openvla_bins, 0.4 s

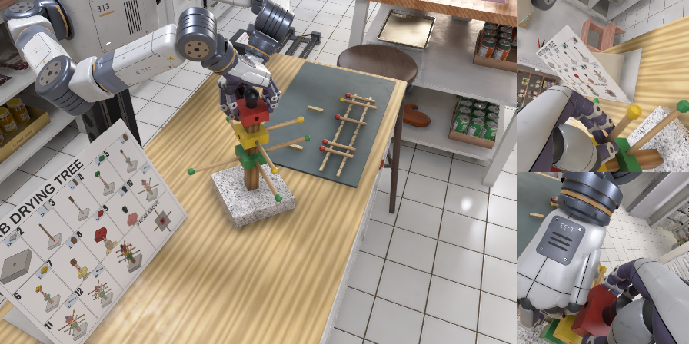R -18 -144 989, 0 71 70, 91 -28 29, 52, tips 15 13 124, 21 81 125, 4 79 125, -13 81 122, -29 76 109. L -43 -136 1073, 13 90 42, 93 -26 26, 3, tips 18 -37 124, 26 -55 126, 7 -55 124, -10 -43 56, -22 -42 51. Base. Camera 882, 1 -71 -70

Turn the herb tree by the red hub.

128 128 128 128 128 128 100 128 128 128 128 128 128 128 128 128 128 128 128 129 129 128 127 125 128 131 128 130 39 129 143 132 131 114 131 128 118 130 128 128 129 128 129 130 128 128 128
